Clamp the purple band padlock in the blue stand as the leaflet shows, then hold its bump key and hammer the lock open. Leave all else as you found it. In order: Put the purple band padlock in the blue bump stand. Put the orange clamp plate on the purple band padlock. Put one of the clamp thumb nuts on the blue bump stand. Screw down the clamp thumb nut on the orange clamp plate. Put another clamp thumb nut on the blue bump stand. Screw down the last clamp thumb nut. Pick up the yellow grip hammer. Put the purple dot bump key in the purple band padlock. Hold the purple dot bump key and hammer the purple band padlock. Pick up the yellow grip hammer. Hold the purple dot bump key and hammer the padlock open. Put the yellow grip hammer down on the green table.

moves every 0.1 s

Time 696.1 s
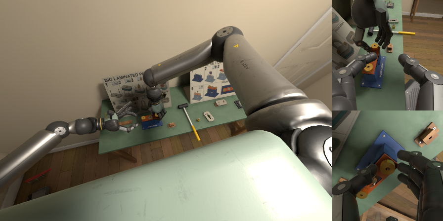C558 R486659341500600500585500447032t500474645i523524646m500524646r477524646e549548342 L459636319589534530531503405036t500528645i523397629m500474646r477402633e368591228 E484558

hold
Rt500503500i500497500m500497500r500497500
Rt500505500i500496500m500495500r500496500
Ri500496500r500496500
Rt500505500i500496500m500495500r500496500
Rt500504500i500496500m500496500r500496500
Rt500501500i500499500m500500501r500499500
Rt500507497i500498499m500496498r500498499
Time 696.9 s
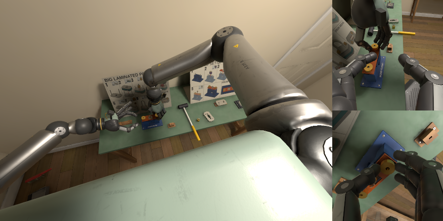C558 R486659341500600500585500447022t500479645i523518646m500519647r477518646e549548342 L459636319589534530531503405036t500528645i523397629m500474646r477402633e368591228 E484558

Rt500515494i500494498m500492497r500494498
Rt500518492i500493497m500490496r500492497
Rt500515494i500495498r500494498
Ri500496499m500488496r500496499
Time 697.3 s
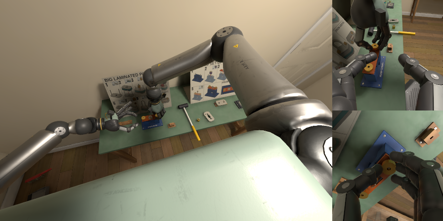C558 R486659341500600500585500447019t500483644i523511643m500520647r477511644e549548341 L459636319589534530531503405036t500528645i523397629m500474646r477402633e368591227 E484558

Rt500512495i500498500r500499500
Rt500512496i500499501
Rt500511497i500501501m500488497r500501501
Rt500510497m500489497
R503499499500505500500t500509497i500502500m500490497r500502501
R503499499500514500500t500508497i500502501m500492498
R503499498500515500500t500506498i500502501r500502501
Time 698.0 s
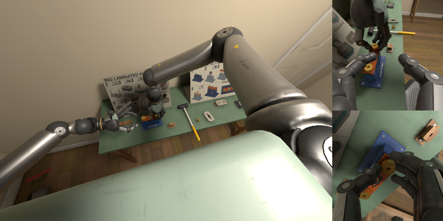C558 R486658341500600500579500439019t500482644i523512644m500520647r477512645e550548342 L459636319589534530531503405036t500528645i523397629m500474646r477402633e368591227 E484558

R503500498500508500500i500502501r500502501
R503500499500503500500t500505498
Ri500502500m500493498r500502500
Rt500505498
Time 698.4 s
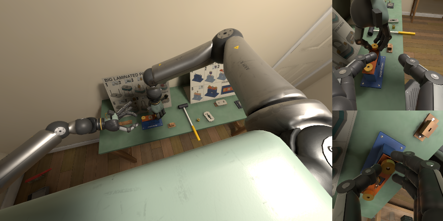C558 R486659341500600500575500433019t500481645i523514645m500519647r477514645e550549342 L459636319589534530531503405036t500528645i523397629m500474646r477402633e368591228 E484558

R502500499500505500500m500494498
R502499499500514500500t500506498m500493498
R502499499500516500500t500508497i500499500r500499500
R502500499500509500500m500492498
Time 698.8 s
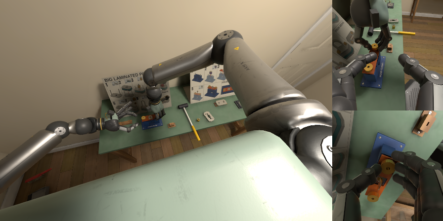C558 R486658341500600500564500423019t500481645i523515645m500519647r477515645e551550342 L459636319589534530531503405036t500528645i523397629m500474646r477402633e368591228 E484558

Rt500509497i500498500r500498500
hold
hold
R502499499500510500500t500508498
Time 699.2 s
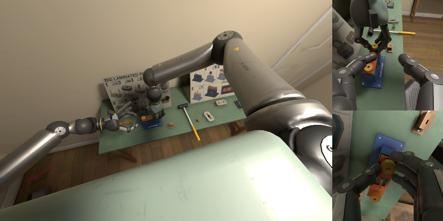C558 R486659341500600500561500421019t500482644i523513645m500519647r477513645e551551342 L459636319589534530531503405036t500528645i523397629m500474646r477402633e368591228 E484558

R502499499500518500500t500507498i500501500r500501500
R502500499500513500500t500506498
R502500499500505500500m500493498
Rt500505498r500501500
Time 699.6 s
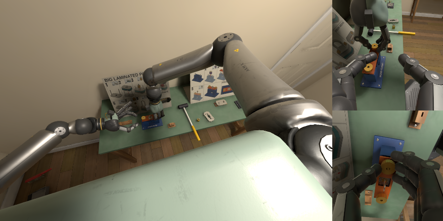C558 R486659341500600500547500412020t500481645i523514645m500519647r477514645e551552342 L459636319589534530531503405036t500528645i523397629m500474646r477402633e368591228 E484558

Ri500501500
R502499499500502500500
R502499499500510500500t500506498
R502500499500517500500t500507498i500499500m500492498
R502499499500513500500t500508498r500499500
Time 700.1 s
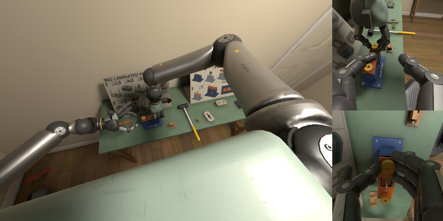C558 R486659341500600500535500406020t500481645i523515645m500519647r477515645e552553342 L459636319589534530531503405036t500528645i523397629m500474646r477402633e368591227 E484558

Rm500492497
hold
R501500498t500507497
Rt500505498m500495498
Rt500502500m500498500
Rt500500501m500500501r500501500
Rt500499500i500501500m500501500
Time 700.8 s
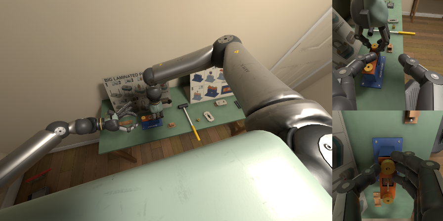C558 R486658341500600500532500405022t500480646i523514645m500520647r477514645e552554342 L459636319589534530531503405036t500528645i523397629m500474646r477402633e368591227 E484558

Ri500502500r500502500
Rt500499499m500502499r500502500
Rt500497499i500504500m500503500r500504500
Rt500494499i500507500m500505500r500507500
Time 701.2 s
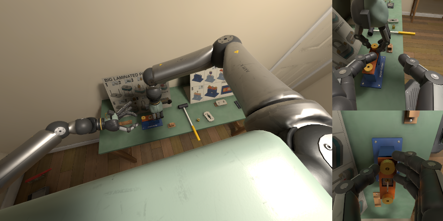C558 R486659341500600500531500405026t500478645i523517645m500522647r477517645e552554342 L459636319589534530531503405036t500528645i523397629m500474646r477402633e368591228 E484558

Ri500507501m500503500r500507501
Rt500497500
R501499500500497501500i500503501r500503501
R501499500500481501500e498492500
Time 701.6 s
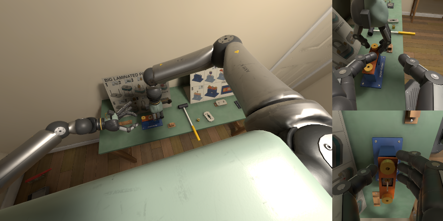C558 R486659341500600500536500407032t500474645i523523646m500524647r477523646e552554342 L459636319589534530531503405036t500528645i523397629m500474646r477402633e368591228 E484558

R502499499500463500500t500501500
R501499499501455500500
R501499499501457501500i500501500
R501499499500473501500
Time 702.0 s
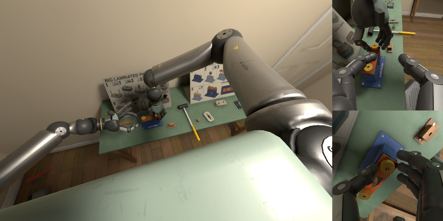C558 R486659341500600500583500445032t500474645i523523646m500524647r477523646e550549342 L459636319589534530531503405036t500528645i523397629m500474646r477402633e368591228 E484558

hold
R502500500500499500500
hold
R501499499t500501500i500499500m500498500r500499500
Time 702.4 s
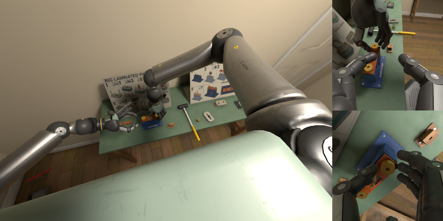C558 R486659341500600500585500447032t500475645i523524646m500524647r477523646e550549342 L459636319589534530531503405036t500528645i523397629m500474646r477402633e368591228 E484558

Rt500504500i500495500m500494500r500495500
hold
Rt500504500i500495500m500494500r500495500
Rt500504500i500495500m500499499r500496500
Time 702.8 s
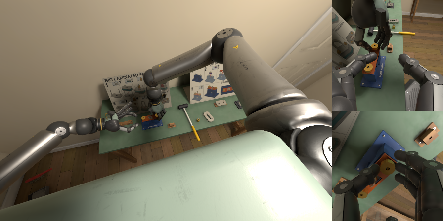C558 R486659341500600500585500447023t500478645i523519646m500520647r477518646e550549342 L459636319589534530531503405036t500528645i523397629m500474646r477402633e368591228 E484558

Rt500504500
Rt500504499i500499500m500496499
Rt500511496i500496498m500491498r500496498
Rt500516493i500493497m500487496r500493497
Rt500514495i500495498m500489497r500494498
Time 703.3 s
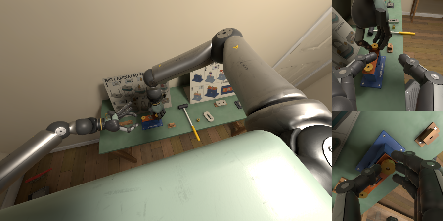C558 R486659341500600500585500447020t500481644i523513645m500520647r477513645e550549342 L459636319589534530531503405036t500528645i523397629m500474646r477402633e368591228 E484558

Ri500497499m500488496
Rt500511496i500499500m500488497
Rt500510497
Rt500509497i500501501m500489497r500501501
Rt500508497i500502501r500502501
R502499499500502500500t500507498i500502501m500491498r500502501
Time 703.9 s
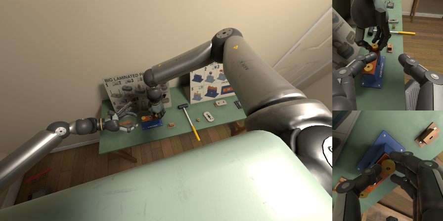C558 R486659341500600500585500447020t500481644i523512645m500520647r477511645e550549342 L459636319589534530531503405036t500528645i523397629m500474646r477402633e368591228 E484558

R502499499500512500500t500506498i500502501m500492498r500502501
R502500499500520500500t500505498
R502500499500515500500i500502500r500502500
Rt500505498
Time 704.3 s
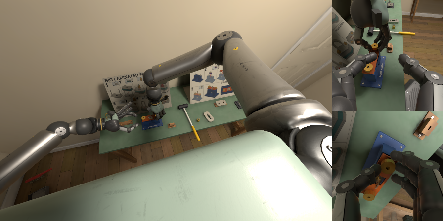C558 R486659341500600500572500431021t500480645i523513645m500519647r477513645e550551342 L459636319589534530531503405036t500528645i523397629m500474646r477402633e368591228 E484558

Rm500493498
Rt500506498
R503499500500502500500t500508497i500499500m500492497r500499500
R503499500500510500500m500491497
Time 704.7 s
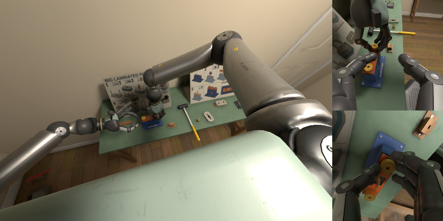C558 R486659341500600500570500429020t500480644i523514645m500519647r477513645e551551342 L459636319589534530531503405036t500528645i523397629m500474646r477402633e368591228 E484558

R503499500500516500500t500509497i500498500r500498500
R502499499500512500500
R502499499500505500500
hold
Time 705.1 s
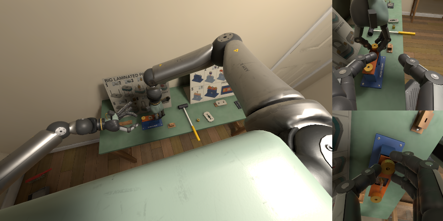C558 R486659341500600500559500419020t500481644i523512645m500519647r477512645e551552342 L459636319589534530531503405036t500528645i523397629m500474646r477402633e368591227 E484558

Rt500507498
R502499499500501500500i500501500m500492498r500501500
R502499499500509500500t500506498
R502499499500517500500e500502500
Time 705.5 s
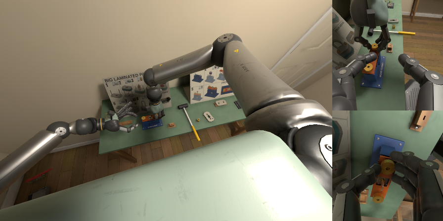C558 R486659341500600500551500414019t500481644i523513645m500518647r477512645e552552342 L459636319589534530531503405036t500528645i523397629m500474646r477402633e368591228 E484558

R502499499500513500500m500493498
hold
hold
R501500499500510500500
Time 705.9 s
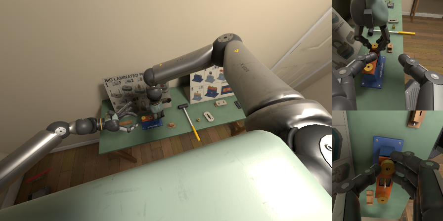C558 R486659341500600499543499410019t500481644i523513645m500518647r477512645e552552342 L459636319589534530531503405036t500528645i523397629m500474646r477402633e368591227 E484558

R501499499500518500500
R501499499500513500500
R502500499500505500500
hold
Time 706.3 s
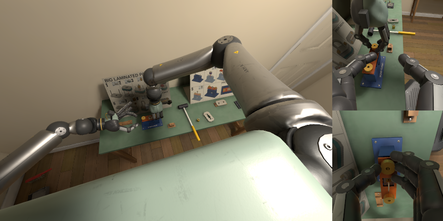C558 R486659341500600499528499404020t500481644i523513645m500519647r477512645e552554342 L459636319589534530531503405036t500528645i523397629m500474646r477402633e368591228 E484558

hold
Rt500505498m500494498
Rt500502500m500498500
Rt500499500m500501500
Ri500501500r500501500
Rt500499500i500502500m500501500r500502500
R501499499i500502500m500501500r500502500
Rt500497500i500504500m500503500r500504500
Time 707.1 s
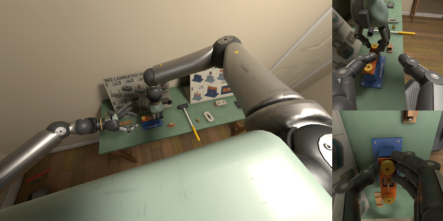C558 R486659341500600499528499404024t500478645i523515645m500520648r477514645e552554342 L459636319589534530531503405036t500528645i523397629m500474646r477402633e368591228 E484558

Rt500494500i500508501m500506500r500508501
Rt500493500i500508501m500504499r500509501
Rt500497500i500506501
hold
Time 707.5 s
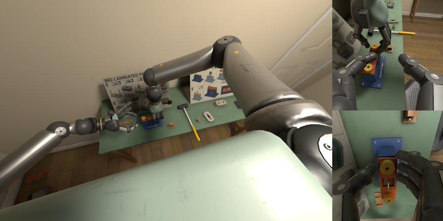C558 R486659341500600499528499404033t500473645i523523646m500525647r477523646e552554342 L459636319589534530531503405036t500528645i523397629m500474646r477402633e368591228 E484558

Rt500501500
R501498499i500501500r500501500 L500499499
R501489499i500501500 L491499495
R500479499 L481499491
R490476496 L472499487
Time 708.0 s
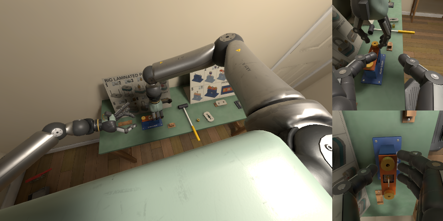C558 R486655341500600499528499404033t500474645i523524646m500525647r477524646e552552342 L455636317589534530531503405036t500528645i523397629m500474646r477402633e367589225 E484558

R479478494501499500500 L465499484
R469488491500498500500 L462500483
R465496491e463493495 L464500484
R468499491500499500500e463490493 L469499486
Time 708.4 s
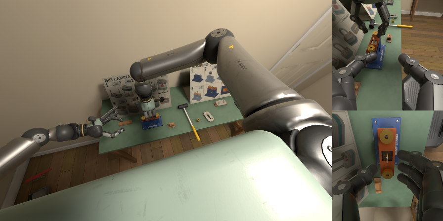C558 R473649338500600499530499405033t500474645i523524646m500525647r477524646e541548341 L439636311589534530531503405036t500528645i523397629m500474646r477402633e363579217 E484558

R475499493e471492494 L475499489
R483502495500499501500e480499495 L482499491
R490505497500499501500e487504496 L488499493
R497504498e494505499 L494499496
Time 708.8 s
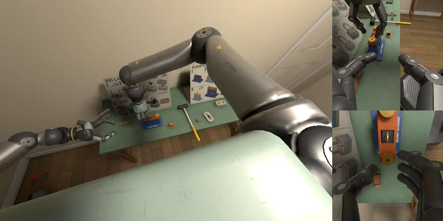C558 R465651336500600500531500405033t500474645i523524646m500525647r477524646e532547339 L430636307589534530531503405036t500528645i523397629m500474646r477402633e362575214 E484558

R500500499 L499499498
hold
hold
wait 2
L502499499
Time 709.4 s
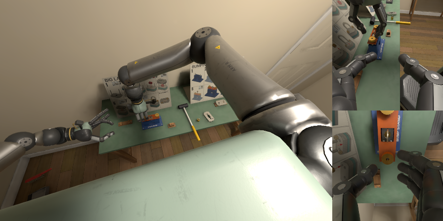C558 R464650336500600500531500405033t500474645i523524646m500525647r477524646e532547338 L429636307589534530531503405036t500528645i523397629m500474646r477402633e361574214 E484558

L503499500
hold
L502499499
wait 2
R502506499
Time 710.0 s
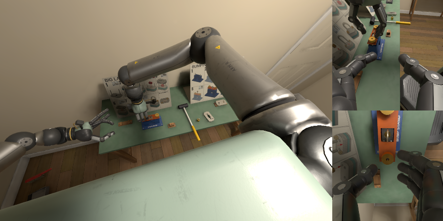C558 R464650336500600500531500405033t500474645i523524646m500525647r477524646e532547338 L429636307589534530531503405036t500528645i523397629m500474646r477402633e361574214 E484558

R502513499
R501516499
R501514500
R501510500
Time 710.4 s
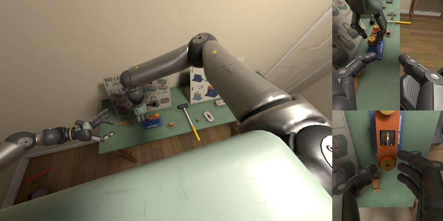C558 R465657336500600500531500405033t500474645i523524646m500525647r477524646e531551338 L429636307589534530531503405036t500528645i523397629m500474646r477402633e361574214 E484558

R501508499
hold
hold
R502499499
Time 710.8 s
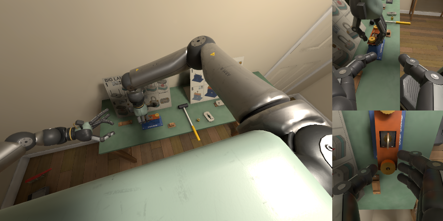C558 R465659336500600500531500405033t500474645i523524646m500525647r477524646e530552338 L429636307589534530531503405036t500528645i523397629m500474646r477402633e361574214 E484558

hold
Rt500502500i500499500m500498500r500499500
Rt500505500i500495500m500495500r500496500
Rt500505500
Rt500505500i500495500m500495500r500496500
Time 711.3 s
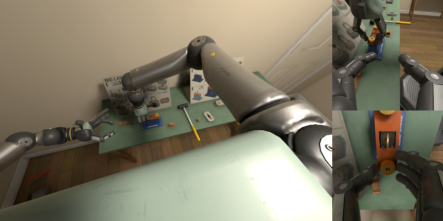C558 R465659336500600500531500405025t500478645i523520646m500521647r477521646e531552338 L429636307589534530531503405036t500528645i523397629m500474646r477402633e361574214 E484558

Rt500505500i500495500m500495500r500496500
Rt500501500m500499500r500496500
Rt500507497i500498499m500496498r500498499
Rt500515494i500495498m500492497r500495498
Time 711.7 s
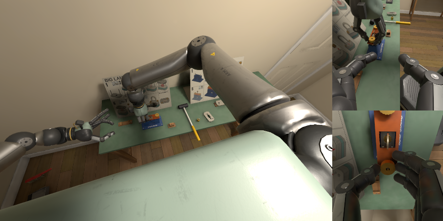C558 R465659336500600500531500405022t500480645i523516646m500520647r477517646e531552338 L429636307589534530531503405036t500528645i523397629m500474646r477402633e361574214 E484558

Rt500517493i500494498m500490497r500495498
Rt500514494i500496498
Rt500513495i500497499m500489497r500497500
Rt500512496i500499500r500499500
Rt500511496
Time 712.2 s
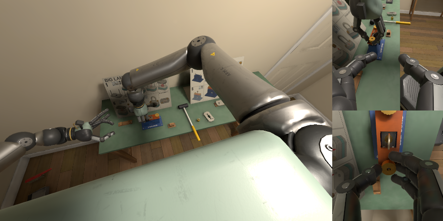C558 R465659336500600500531500405020t500482644i523511644m500520647r477512644e531552338 L429636307589534530531503405036t500528645i523397629m500474646r477402633e361574214 E484558

Ri500501500r500501500
Rt500510496i500501500m500490497
R501499498500502500500t500509497m500491497
R501499498500511500500i500501501r500501501
R501499498500520500500t500508498i500501501
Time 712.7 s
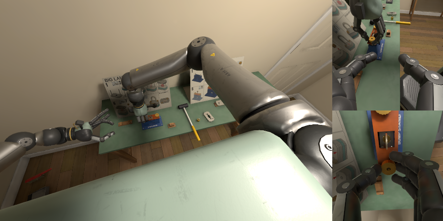C558 R465659336500600500521500402021t500482644i523512645m500520647r477513645e531553338 L429636307589534530531503405036t500528645i523397629m500474646r477402633e361574214 E484558

R502499498500516500500t500508497
R502499498
Rt500508497i500501500m500492498r500501500
Rt500507498
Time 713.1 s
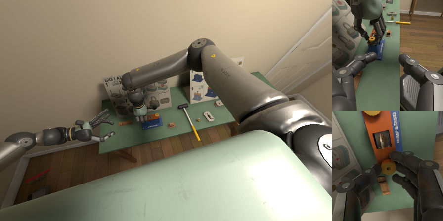C558 R464659336500600500511500401020t500482645i523513645m500520647r477514645e531554338 L429636307589534530531503405036t500528645i523397629m500474646r477402633e361574214 E484558

R502499498500502500500
R502499498500510500500
R502499498500517500500m500493498
R501499499500513500500
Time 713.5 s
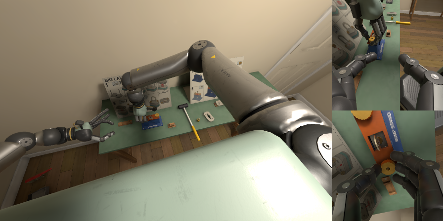C558 R464659336500600500495500400020t500481645i523513645m500519647r477514645e532555338 L429636307589534530531503405036t500528645i523397629m500474646r477402633e361574214 E484558

hold
Rm500493498
hold
R502499498500502500500
R502499498500510500500t500506498
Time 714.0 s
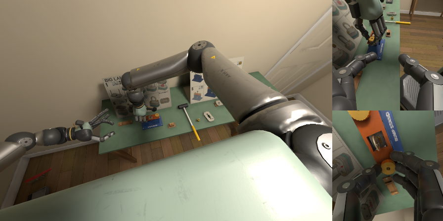C558 R464659336500600500493500400019t500482645i523513645m500519647r477514645e532556338 L429636307589534530531503405036t500528645i523397629m500474646r477402633e361574214 E484558

R501499499500517500500
R501499499500513500500
hold
hold
